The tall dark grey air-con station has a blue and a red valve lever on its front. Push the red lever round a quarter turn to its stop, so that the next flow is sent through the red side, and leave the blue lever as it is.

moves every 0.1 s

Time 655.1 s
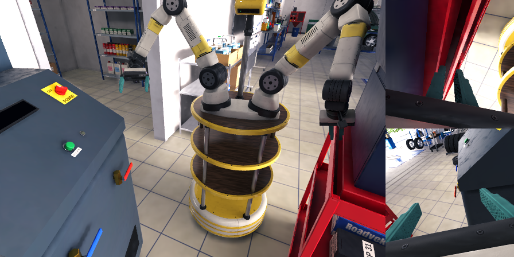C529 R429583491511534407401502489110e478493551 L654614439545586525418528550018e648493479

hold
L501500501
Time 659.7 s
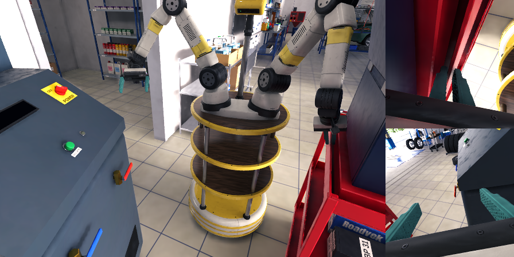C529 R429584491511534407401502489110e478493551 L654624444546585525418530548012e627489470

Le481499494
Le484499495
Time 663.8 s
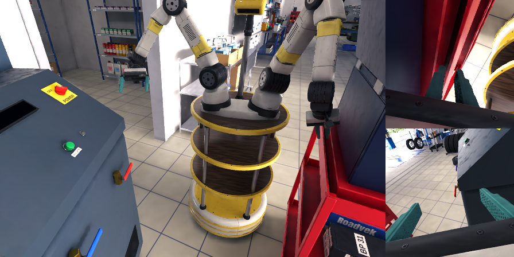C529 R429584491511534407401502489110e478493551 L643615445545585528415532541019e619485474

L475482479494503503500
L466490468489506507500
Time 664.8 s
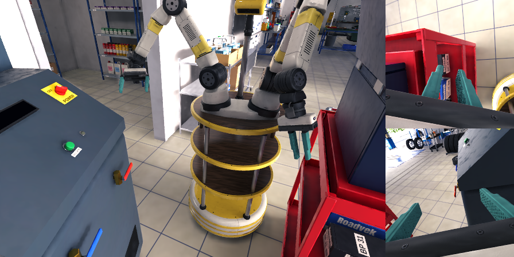C529 R429584491511534407401502489110e478493551 L597609396526591467435542564025e609485473

L443498455486524499538
L440500461486525499500
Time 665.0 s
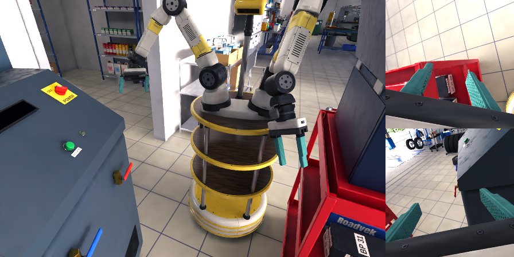C529 R429584491511534407401502489110e478493551 L581609383518585451451551571063e605486469

L437502467487525499500
L435504472488525499500
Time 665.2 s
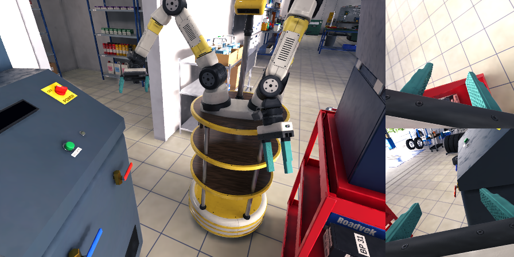C529 R429584491511534407401502489110e478493551 L567609376508580441466558574063e599489465

L433505478488524499500
L432507485488523500500
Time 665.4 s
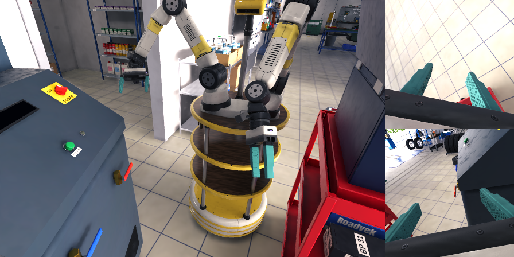C529 R429584491511534407401502489110e478493551 L552611372498575434479565573063e593492460

L431508492489523501500
L431508497490523502500
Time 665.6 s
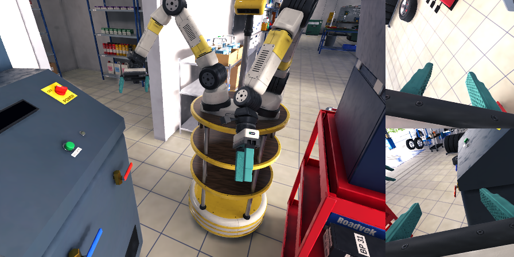C529 R429584491511534407401502489110e478493551 L536613370486570430492570571063e589496456

L430509504491522503500
L430510510491521504500
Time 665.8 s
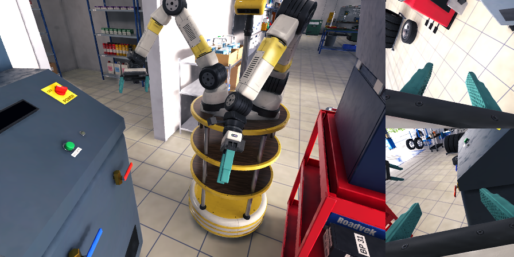C529 R429584491511534407401502489110e478493551 L520615371473565429501574567063e586500451

L430509517492520506500
L432509523493519506500
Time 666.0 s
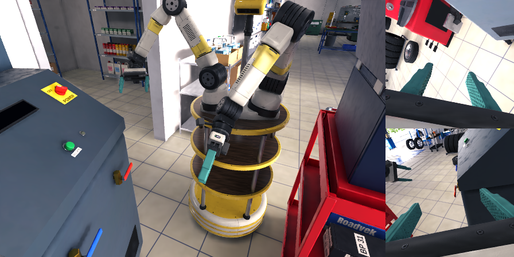C529 R429584491511534407401502489110e478493551 L505617375460559430508578562063e582506446

L434510528494519507500
L435510533496518508500
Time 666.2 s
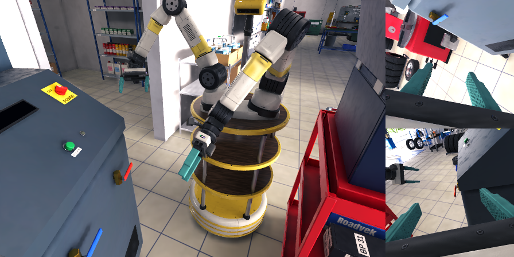C529 R429584491511534407401502489110e478493551 L490619382448554434512581557063e579511441

L439511537497517508500
L442512541497516508500
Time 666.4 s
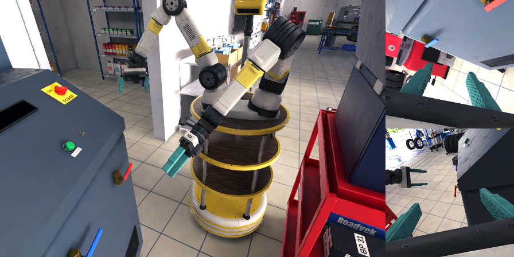C529 R429584491511534407401502489110e478493551 L476622390438550440514583554063e575517438

L448513542498514507500
L454514542500512507500
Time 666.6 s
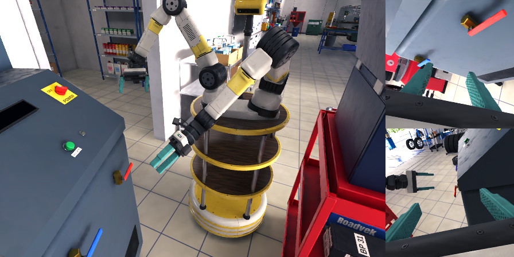C529 R429584491511534407401502489110e478493551 L465625399430546446515584552063e570524435

L462514539501509507500
L470513534501507506500
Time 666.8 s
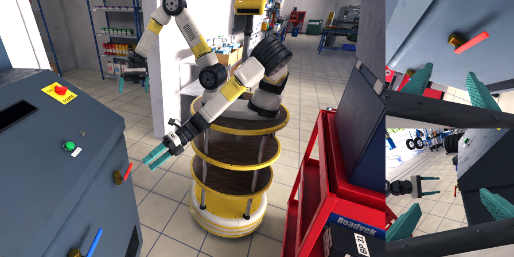C529 R429584491511534407401502489110e478493551 L456628407424543451515584552063e566530433

L478511527500505504500
L485509520500504502500
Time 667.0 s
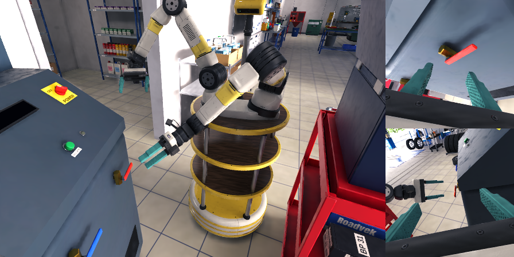C529 R429584491511534407401502489110e478493551 L452631412422541453514585551063e562535432

L491505514501502502500
L495503509501501501500
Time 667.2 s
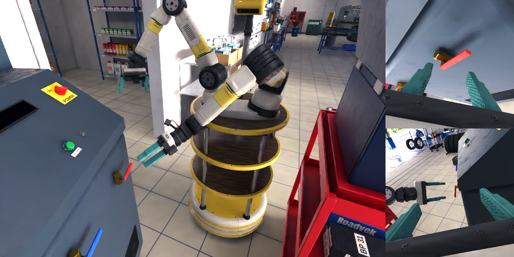C529 R429584491511534407401502489110e478493551 L450632415421541454514584552063e560537432

hold
hold
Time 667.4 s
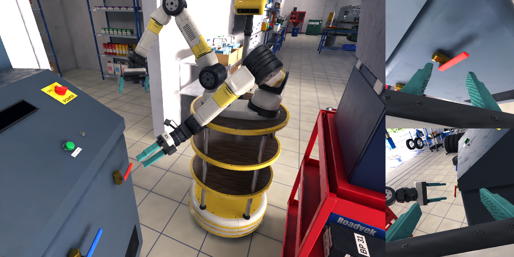C529 R429584491511534407401502489110e478493551 L449632415421541455514584552063e560538432

hold
hold
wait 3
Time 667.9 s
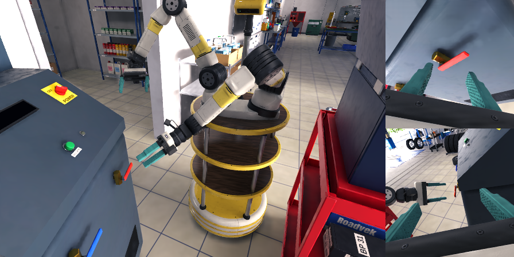C529 R429584491511534407401502489110e478493551 L449632415421541455514584552063e560538432

L494502500
L487507500
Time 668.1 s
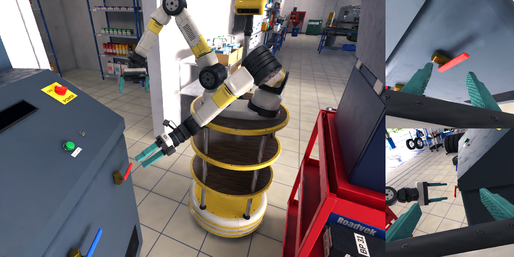C529 R429584491511534407401502489110e478493551 L447633415421541455514584552063e559539432

R501499501 L481511499500501500500
L477512497
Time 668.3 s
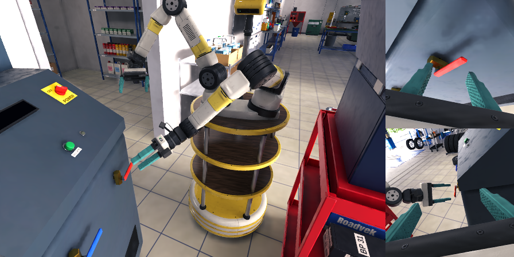C529 R429584491511534407401502489110e478493551 L442636414420541456515584552063e556542433

L477511496
L481510495499500500473
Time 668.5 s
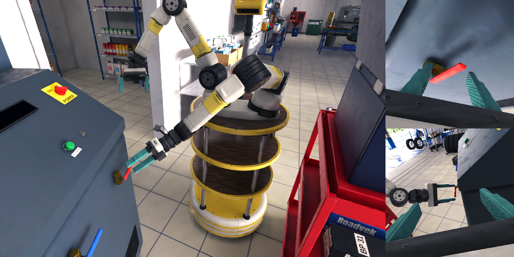C529 R429584491511534407401502489110e478493551 L437639413420541456515584551063e552546434

L488506496
L494502498500500500500
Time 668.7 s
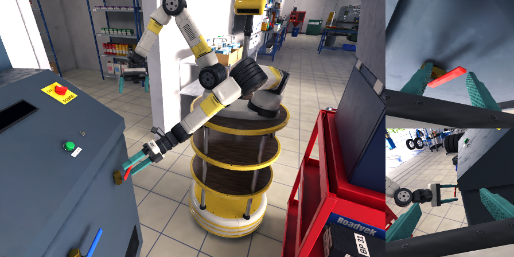C529 R429584491511534407401502489110e478493551 L435640412420541455515585551063e550548434

L498501500
L500500501
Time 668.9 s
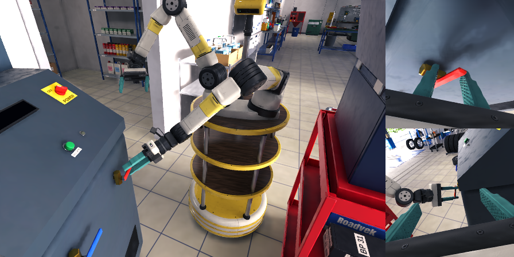C529 R429584491511534407401502489110e478493551 L434640412420541456515585551041e550549434

hold
hold
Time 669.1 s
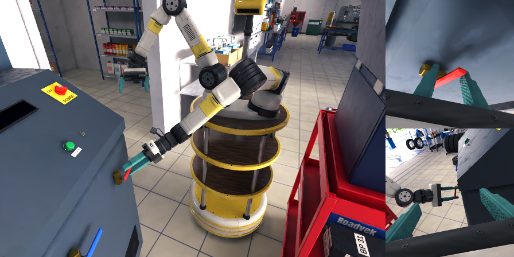C529 R429584491511534407401502489110e478493551 L434640412420540455515585550040e549549434

L501499501501500500494
hold
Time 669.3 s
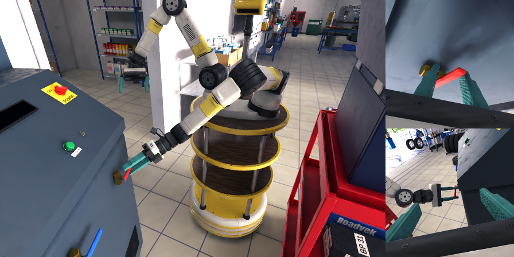C529 R429584491511534407401502489110e478493551 L434640412420540456516586549040e549549434

hold
L501497501508499501500
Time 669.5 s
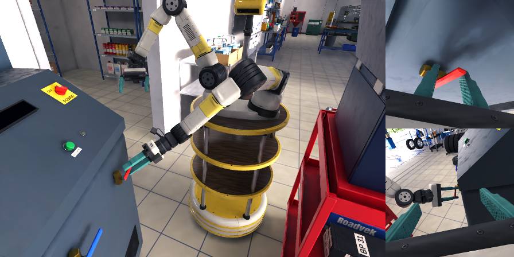C529 R429584491511534407401502489110e478493551 L434640412420540456515585550040e549549434

L501495501515500501500
L501492501523500502500
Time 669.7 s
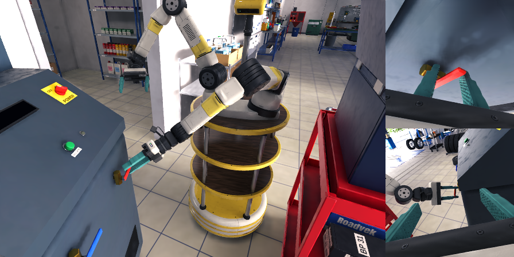C529 R429584491511534407401502489110e478493551 L434639412419544461515579559040e552549433

L501491500529500503500
L501490499531500504500
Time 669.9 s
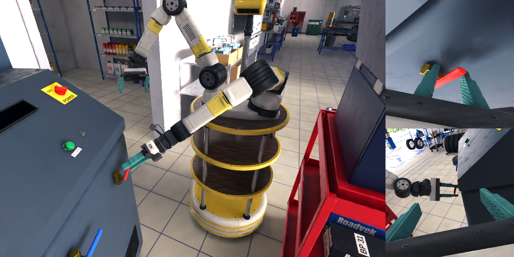C529 R429583491511534407401502489110e478493551 L434636412417548471513566574040e558549429

L501489498531499505500
L501489497531498505500
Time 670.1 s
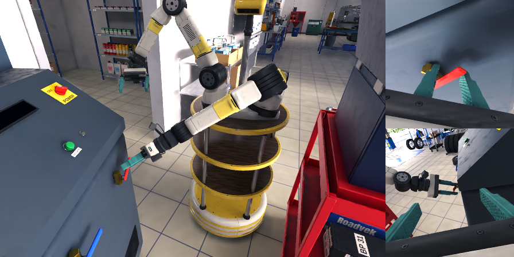C529 R429584491511534407401502489110e478493551 L434634411415550481511550586040e564551425

L500489496532498504500
L500490495532497504500
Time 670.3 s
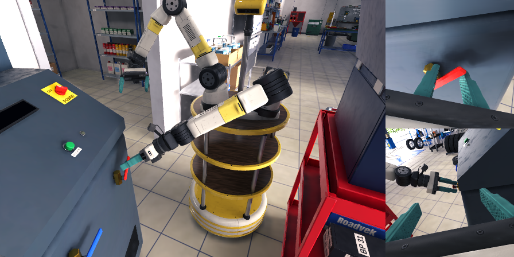C529 R429584491511534407401502489110e478493551 L434632410414550492509531595040e568554423

L500490494532496504500
L500491493532496504500
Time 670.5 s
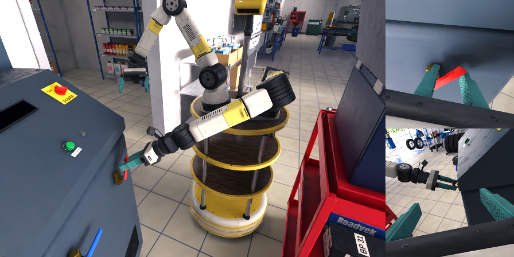C529 R429584491511534407401502489110e478493551 L434630409412548500506510599040e571557421

L500492492532496503500
L500493492532495503500
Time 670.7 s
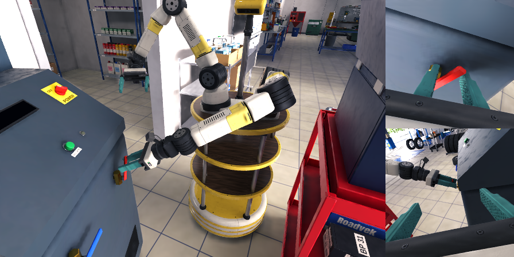C529 R429584491511534407401502489110e478493551 L434628406411545508503488599040e572560420

L500494491532495502500
L500495491532495501500e494515500
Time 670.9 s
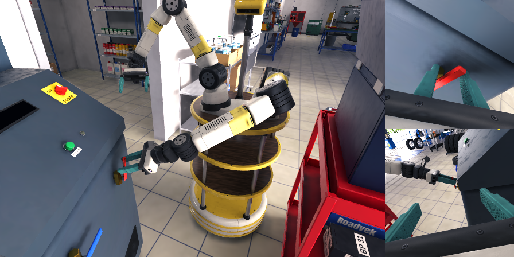C529 R429584491511534407401502489110e478493551 L433627404410541515500467594040e572562420

L500496492530495501500e494516500
L500497494525495501500
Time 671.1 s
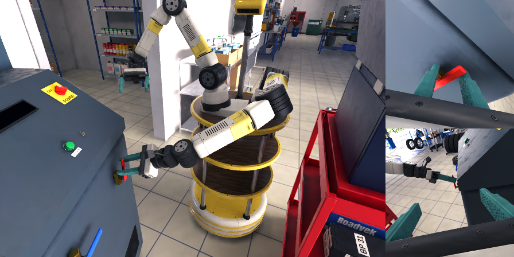C529 R429584491511534407401502489110e478493551 L433626402409536518497450587040e571566420

L501498496521496500500
L501498498517498500500
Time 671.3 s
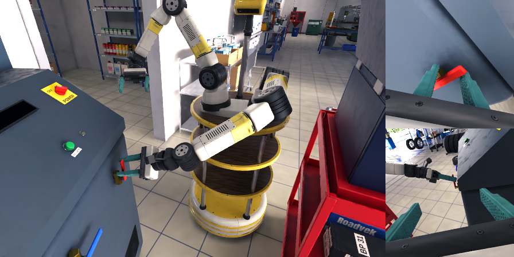C529 R429584491511534407401502489110e478493551 L433626401408534519496443582041e571568420

L501498498515499499500
hold
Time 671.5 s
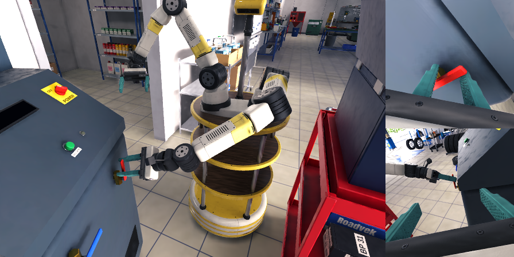C529 R429584491511534407401502489110e478493551 L433626401408533519496442581042e571569420

hold
L502498498502502499522
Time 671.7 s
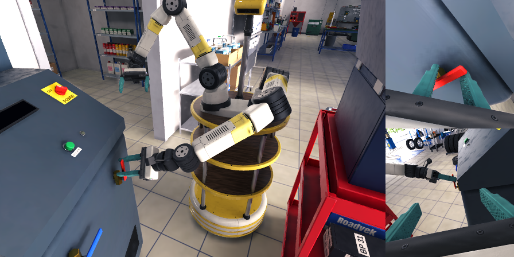C529 R429584491511534407401502489110e478493551 L433626401408533519496442582042e571569420

L505498497493505500540
L513496495487506500540
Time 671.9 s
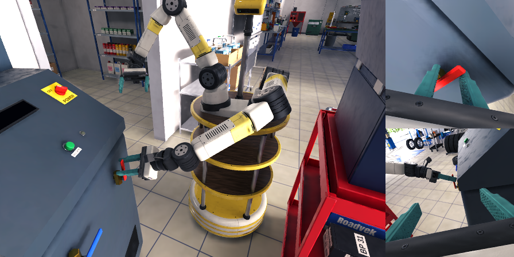C529 R429584491511534407401502489110e478493551 L433626401409535520500451587039e570568420

L525493492483506501540
L537488491482507501540
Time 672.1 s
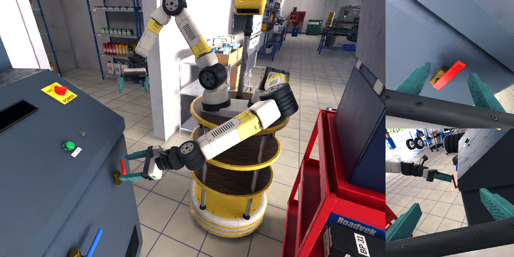C529 R429584491512534407401502488110e478493551 L440624398409537519505465593078e575565419

L541488492483506501539
L540488492486505501500
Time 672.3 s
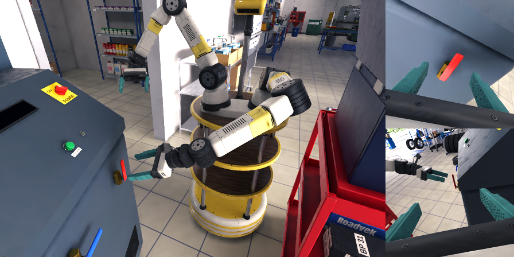C529 R429584491511534407401502489110e478493551 L449622396410539517508477597087e583561417

L535490494490504500500
L525493496494502500500
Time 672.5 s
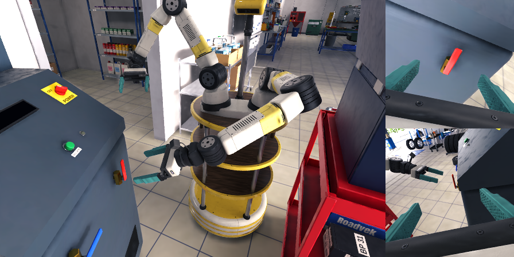C529 R429584491511534407401502489110e478493551 L456620395410540517511483598110e590557416

L514496498497501500500
L506498500
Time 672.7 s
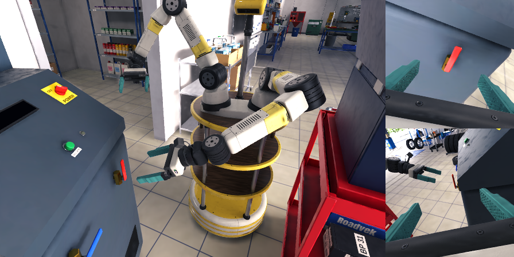C529 R429584491511534407401502489110e478493551 L458619395410540516511485598110e593556416

hold
hold
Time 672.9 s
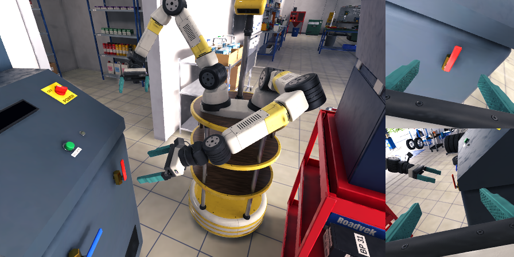C529 R429584491511534407401502489110e478493551 L458619395410541517511485598110e594556416

hold
hold
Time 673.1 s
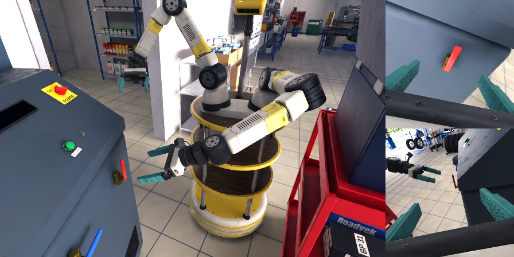C529 R429584491511534407401502489110e478493551 L458619395410541517511485598110e594556416

hold
hold
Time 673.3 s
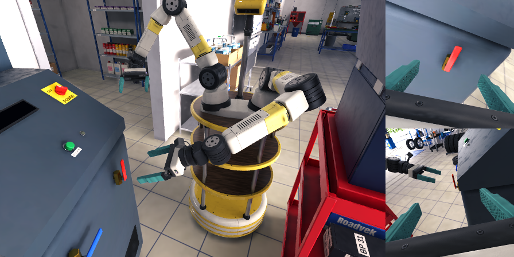C529 R429584491511534407401502489110e478493551 L458619395410541517511485598110e594556416

hold
hold
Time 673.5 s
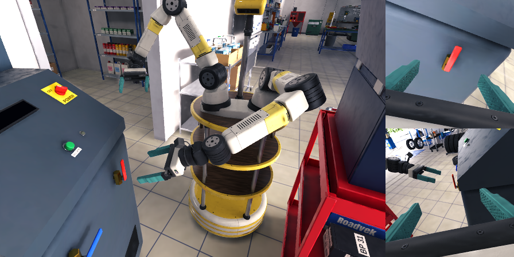C529 R429584491511534407401502489110e478493551 L458619395410541517511485598110e594556416

done
